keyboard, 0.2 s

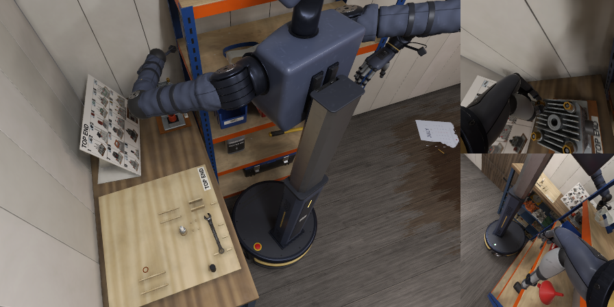R 576 893 955, 0 100 0, -88 0 -47, 96, tips 15 -12 123, 21 106 124, 4 106 125, -13 107 122, -28 104 102. L -395 946 1040, -1 100 0, 78 0 -62, 2, tips 14 -34 124, 16 -56 126, 7 -45 69, -10 -41 62, -22 -41 56. Base. Camera 1135, -3 83 55, 100 4 0

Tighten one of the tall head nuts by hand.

L> x2 thumb -3 21 7 index 1 -19 8
